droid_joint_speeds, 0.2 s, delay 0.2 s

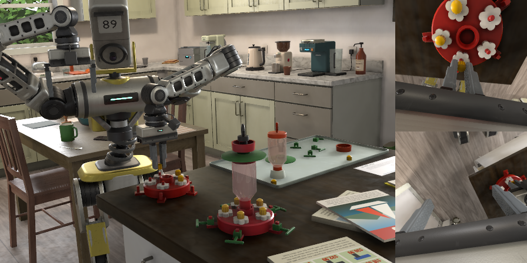R joints 154 45 -108 111 -40 102 -117, 291 -178 305, 0 0 -100, 0 100 0, 110. L joints 115 19 -111 103 -68 74 84, 397 35 76, 0 0 -100, 14 -99 0, 15. Torso joints 407. Base. Camera 1742 -346 486, -91 34 -22, 36 93 -5

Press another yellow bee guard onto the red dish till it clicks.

[0.00, 0.00, 0.00, 0.00, 0.00, 0.00, 0.00, 0.00, -0.04, -0.01, -0.07, 0.02, -0.05, -0.09, 0.02, 0.94, 0.001, 0.000, 0.000, 0.00]
